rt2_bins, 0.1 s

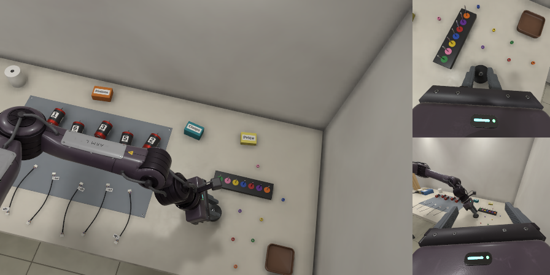R 484 -158 294, 39 92 -7, 92 -38 12, 110. L 584 167 42, 51 -25 -82, -45 -89 0, 28. Camera 324 -57 1033, 32 37 -87, 84 -54 8

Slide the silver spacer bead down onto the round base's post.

0 128 128 128 128 128 128 0 122 131 142 128 128 128 97
